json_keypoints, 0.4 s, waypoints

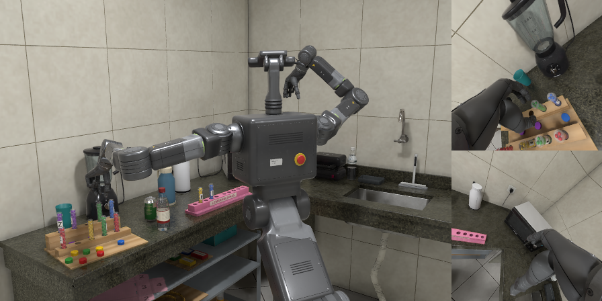R 390 -328 540, 0 0 -100, 100 0 0, 96, tips 15 -12 123, 21 106 124, 4 106 125, -13 107 122, -28 104 102. L 335 606 187, 0 -1 -100, -87 -49 1, 34, tips 15 -22 125, 23 -71 125, 7 -71 125, -10 -40 66, -21 -39 59. Base. Camera -1372 790 681, 90 -39 -19, -40 -92 -1
{"right": {"points": [390.2, -328.3, 659.7, 332.0, -328.5, 539.9, 448.0, -328.3, 539.6], "thumb": [14.9, -12.0, 123.1], "index": [21.1, 105.6, 124.2], "middle": [3.9, 106.3, 125.3], "ring": [-12.5, 106.7, 121.6], "little": [-28.2, 104.4, 102.2]}, "left": {"points": [335.3, 607.3, 306.9, 311.5, 592.8, 187.1, 358.6, 619.2, 186.7], "thumb": [15.0, -22.1, 124.5], "index": [23.3, -70.9, 125.1], "middle": [6.6, -71.4, 125.2], "ring": [-10.3, -40.4, 66.1], "little": [-21.0, -38.6, 59.2]}, "base": [0.0, 0.0, 0.000]}

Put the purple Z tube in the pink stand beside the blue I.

{"right": {"points": [390.3, -327.3, 659.9, 332.1, -327.6, 540.0, 448.1, -327.4, 539.8]}, "left": {"points": [296.8, 770.7, 291.7, 270.3, 763.8, 171.8, 322.9, 776.5, 171.6], "thumb": [15.2, -22.2, 124.6], "index": [23.3, -70.5, 125.0], "middle": [6.7, -71.5, 125.2], "ring": [-10.4, -40.0, 65.7], "little": [-21.4, -38.9, 58.6]}, "base": [0.1, 0.0, 0.000]}
